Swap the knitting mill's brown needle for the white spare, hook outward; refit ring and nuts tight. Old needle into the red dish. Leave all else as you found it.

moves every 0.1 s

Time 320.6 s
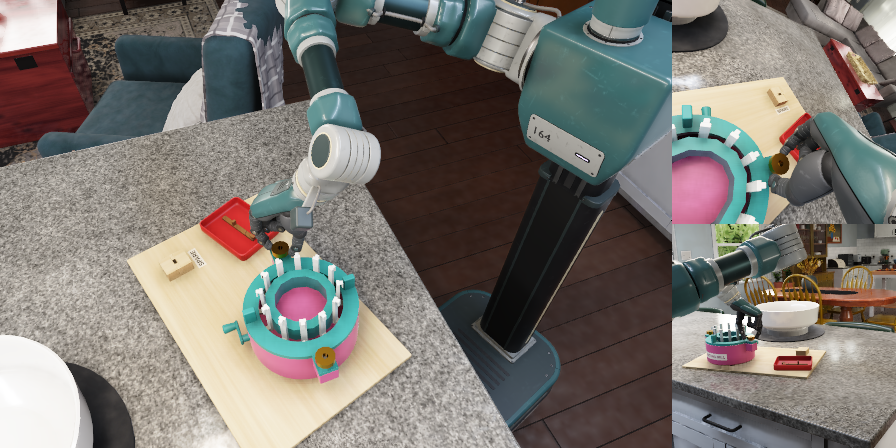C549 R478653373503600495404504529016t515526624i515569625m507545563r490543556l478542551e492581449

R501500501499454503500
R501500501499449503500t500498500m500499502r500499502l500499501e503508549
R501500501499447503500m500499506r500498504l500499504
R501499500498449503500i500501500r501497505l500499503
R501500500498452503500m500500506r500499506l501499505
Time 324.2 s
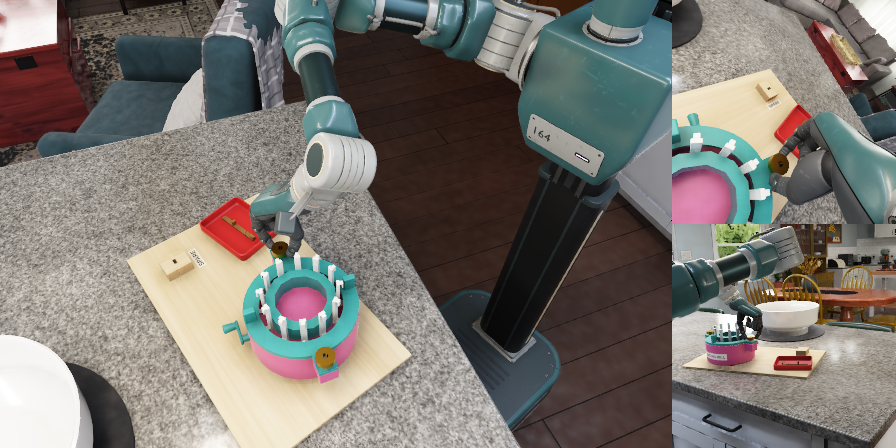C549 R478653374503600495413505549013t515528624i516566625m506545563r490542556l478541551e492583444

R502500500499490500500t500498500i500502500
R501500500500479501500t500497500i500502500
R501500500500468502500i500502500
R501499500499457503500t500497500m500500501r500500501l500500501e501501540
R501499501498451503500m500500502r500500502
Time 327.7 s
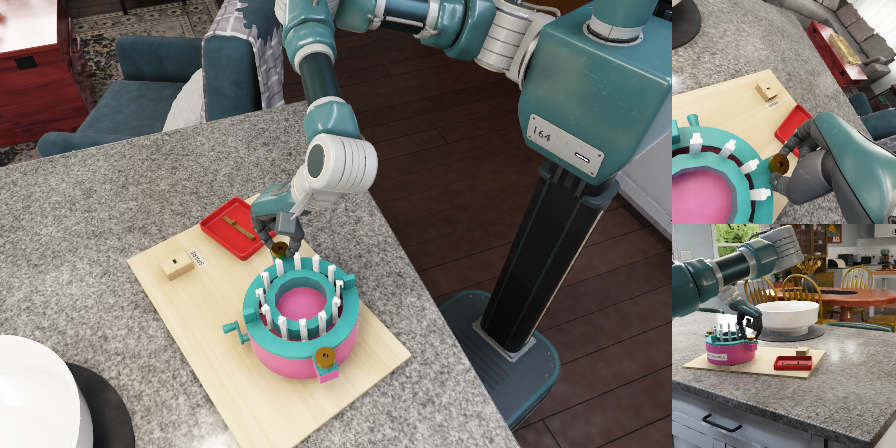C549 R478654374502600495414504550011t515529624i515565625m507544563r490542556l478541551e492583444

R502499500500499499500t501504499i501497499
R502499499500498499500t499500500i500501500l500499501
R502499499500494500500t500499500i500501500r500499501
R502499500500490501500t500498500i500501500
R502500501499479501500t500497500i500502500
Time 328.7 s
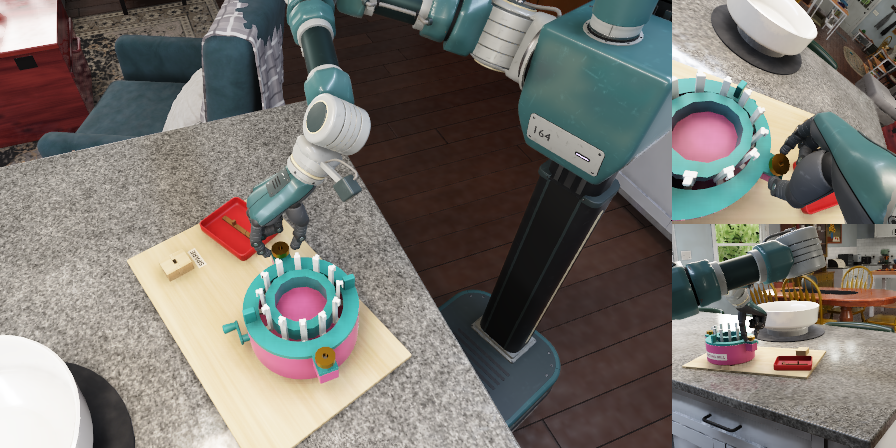C549 R478654374503600495408501461018t514524624i515570625m507543567r490541559l479540553e493585465

R501500501498450503500m500500506r499501505e508511541
R501500500498453503500t501499500m500500505r500500505e508505529
R501499499498460502500i500501500m500500504r500500504l500500502
R500498499498469502500l500500502
R500499499499481501500
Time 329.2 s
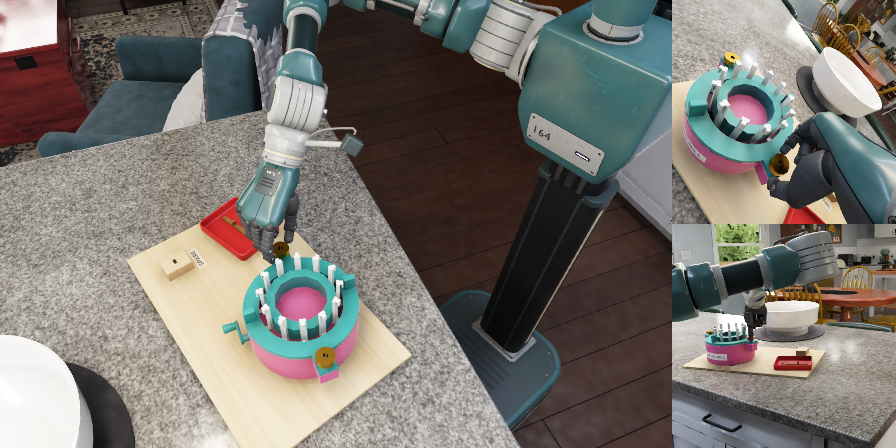C549 R478653374503600495455497411019t515523624i515571625m507543574r490540565l479539559e496588479

R501500500499491501500r500500501l500500501e501500501
R502500500
R502499500500500500500
hold
hold
Rt500504500i500496500
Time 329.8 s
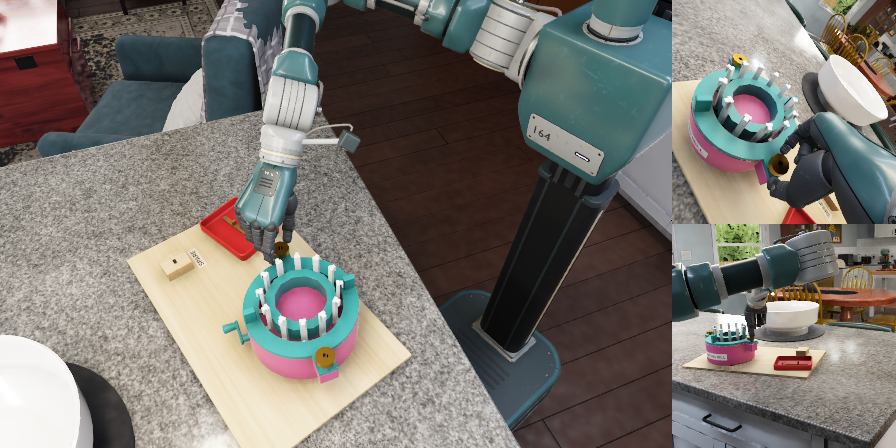C549 R477654374503600495459496409019t515523624i515571625m507543574r490540566l479539559e496587479

R502499500500501500500
R502499500500504500500t500504500i500496500
R502499500500508500500
R502500500501520499500t500506499i500493499m500500499r500500498l500500499e497506495
R502500500501533498500t501511497i502488497m500500497r500500497l501500497
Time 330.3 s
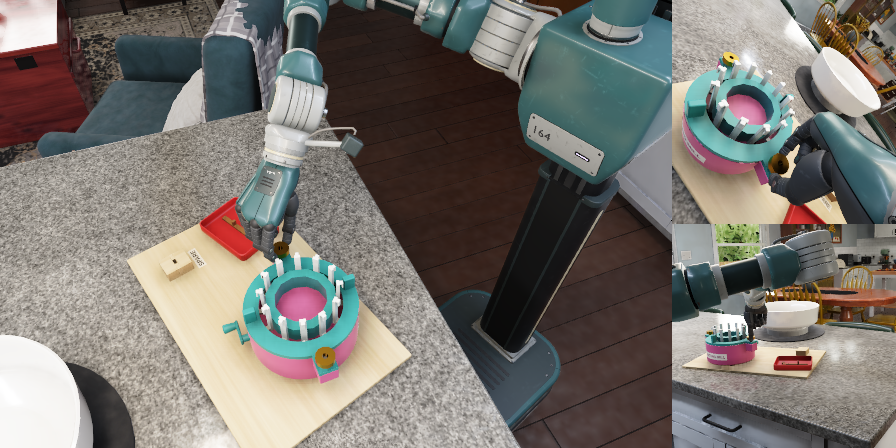C549 R478653374503600495446497416012t515528624i515567625m507543574r490540565l478539559e496588479

R502500500501544497500t501512497i502486496
R502500500501549497500t502512497i502486496m500500497r500500497l501501497
R502500499502553497500i501486496m500500497r500500497e492489457
R502499499502554497500m500500497r500500497l500500498
R502499499502555497500i501487496m500500497r500500497l500500498
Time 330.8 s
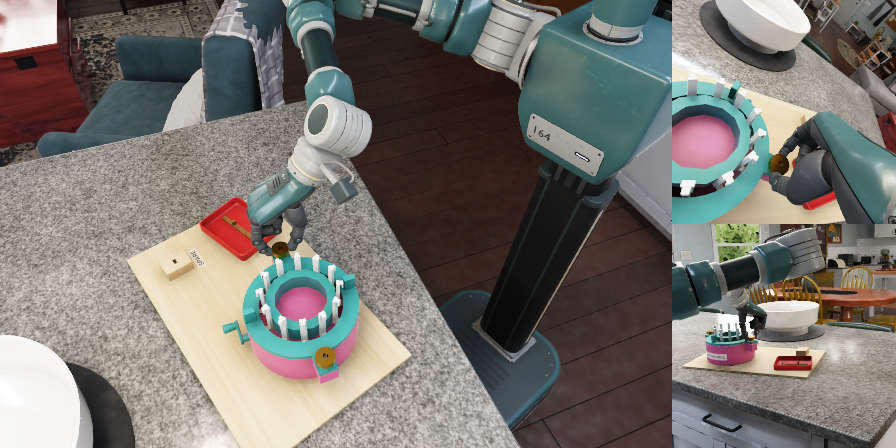C549 R478653374503600495401502486010t515529624i516565625m507543568r490540561l479540555e492585461

R503500499502553497500i501489497m500500497l500500498e499490449
R503500500501543498500t501511497i501490497m500500497r500501497l500501498
R503499500501531498500t501510498i501491498m500500497l500501498
R502500500501517498500t502509498i502492498m500501498
Rt502508498i501492498r499501499l500501499
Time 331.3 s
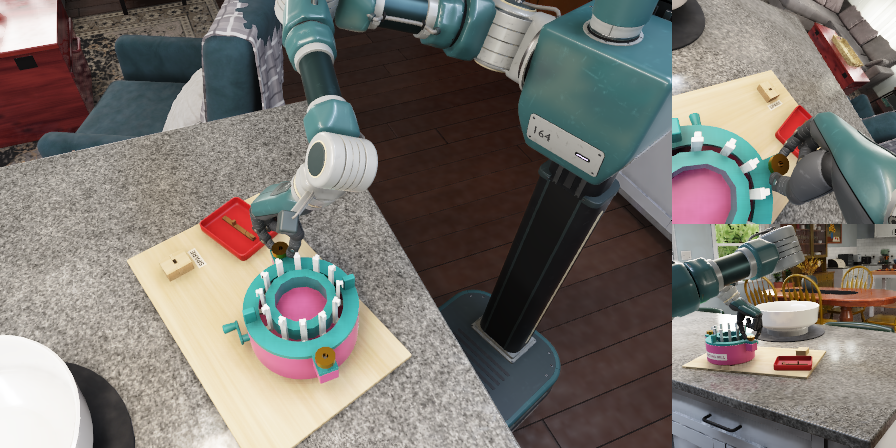C549 R478653373502600495413505550011t515529624i515565625m507544564r491541557l479541551e492583444

Rt502507498i501493498m500501499
Rr499502499
Rt501506499i501495499r500501500
R502499500500499500500t500502500i500498500
R502499500500498500500t500499500i500501500r500499500
R502500500499494500500t500499500i500501500r500499500
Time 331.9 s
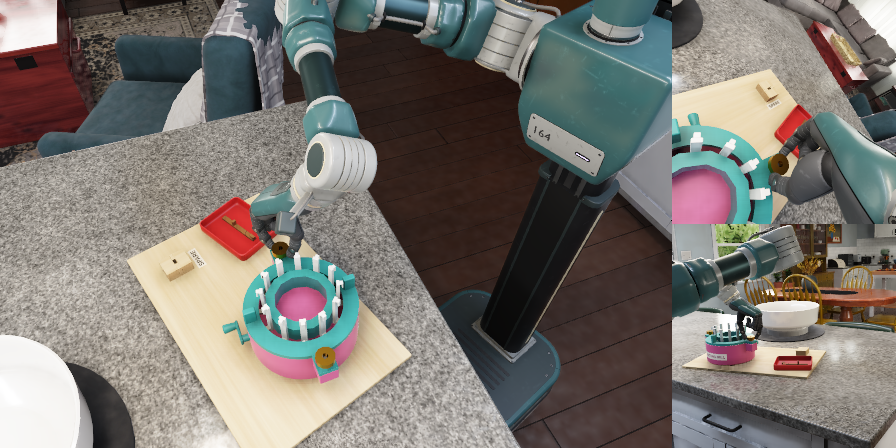C549 R478653374503600495413505549013t515528624i515567625m507545563r490542556l478542551e492583444

R502500500499490501500t500498500i500501500e501496508
R502500500499479502500t500497500i500502500
R501499500500468502500t500497500i500503500
R501499501499457502500
R501499501499451503500t500498500m500499502r500500501l500499501
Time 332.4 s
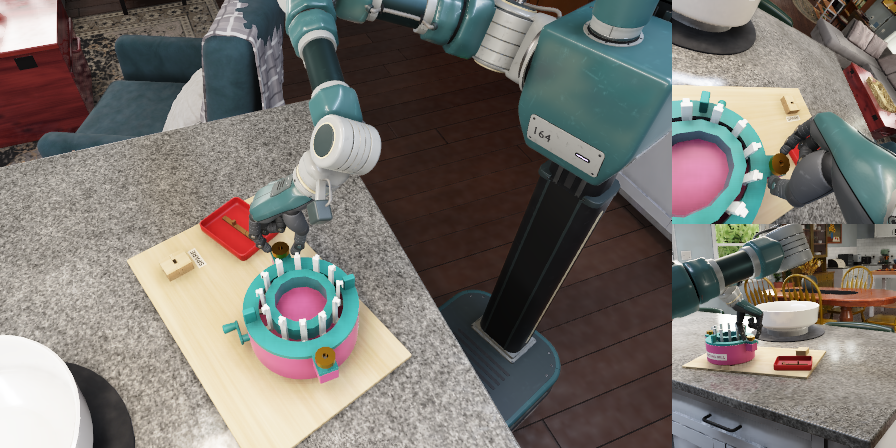C549 R478654373503600495400503506018t515524624i515570625m507545563r490542556l478542551e492582455

R501500501498448503500m500499506r500499504l500498504
R501499500498448503500l500499503e507510548
R501499500498450503500m499500506r500499506l501499505
R501499499498453503500m499500505e508505532
R500500499498460503500m500500502r500500504l501499504
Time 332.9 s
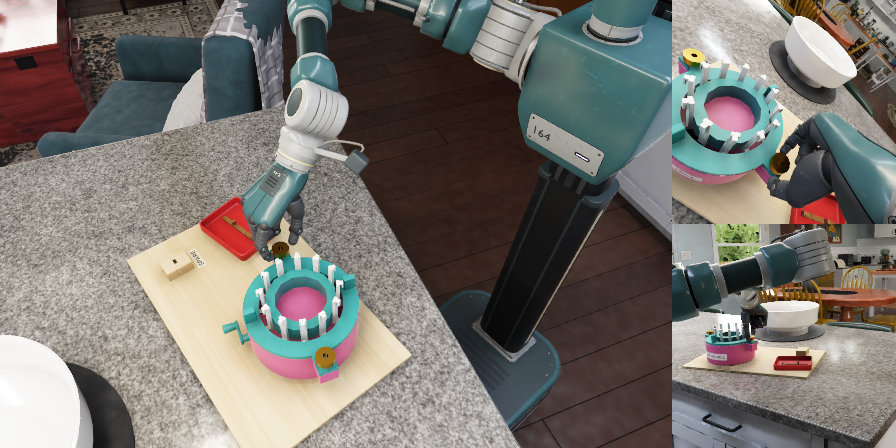C549 R478654374503600496433499426019t515523624i515571625m506543571r490540563l479539557e495586476

R500499499498469502500m500500502r500500502l500500502
R501499499499480501500m500500502r500500502l500500502
hold
R501499500
hold
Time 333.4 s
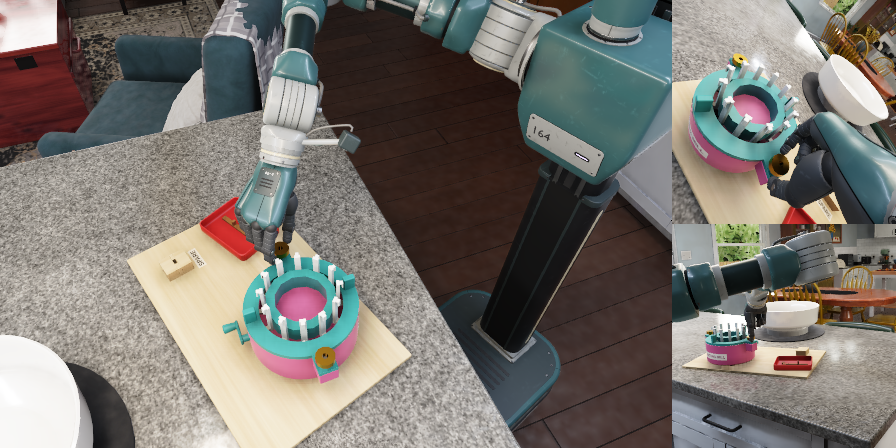C549 R478654374503600495459497409019t515523624i515571625m506543574r490540566l479539560e496588479

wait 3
R502500500
hold
hold
R502500500
hold
Rt500503500i500498500
Rt500505500i500496500
R502500500500501500500i500496500
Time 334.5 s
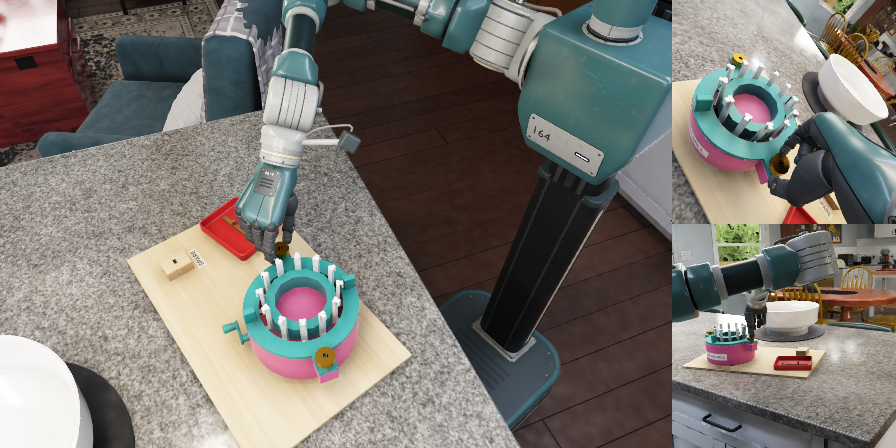C549 R478654374503600495458497409015t515526624i515569625m506543574r490540566l479539560e496588479

R501499500500503500500t500501500i500499500
R501499500500508500500t500504499i500495499r500500499l500500499
R502499500501520499500t501510498i501490498m500500497r500500497l500500497e498502496
R503500500501533498500t501514496i502486496l501500497
R503500499501544498500m500500497r500500497
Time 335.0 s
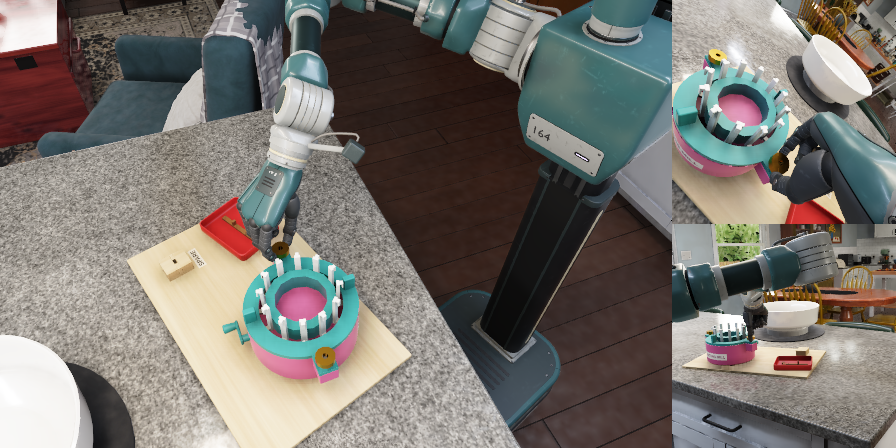C549 R478654374503600495436498424010t515530624i516567625m506543571r490540564l479539557e495588477

R502499499501549497500i502486496m500500497r500500497l501501498
R502499499502552497500m500500497l501501498
R502499499502554497500t503512497m500500497r500500497l500500498
R502500499502555497500m500500497l500500498e496489447
R502500499502554497500t503513497i501488497m500500497r500501497l500500498e500487447
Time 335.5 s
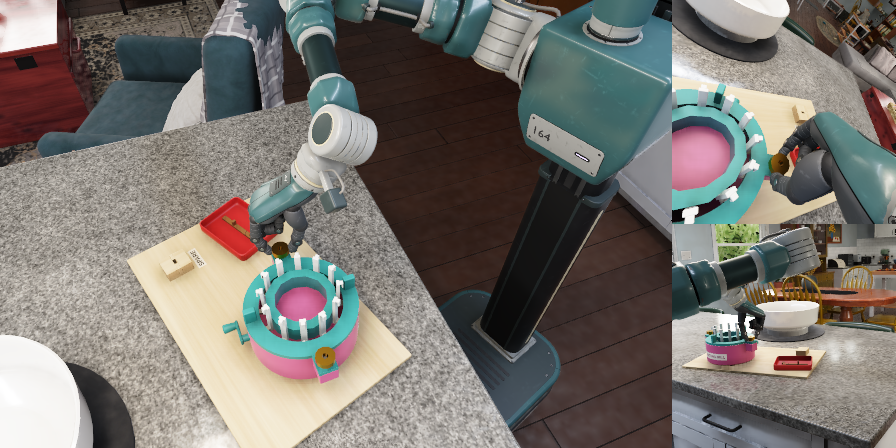C549 R478654374503600494400503505010t514529624i516565625m506543567r490540560l479540554e492584456

R503499499502544498500
R502499499502531498500t504514496m500501498r500501498l500501498
R502500500501516498500t504512497i501489497m500501498
Rt504510498i501491498r499501499
Rt503508498i500493498m500501499r499501499l500501499
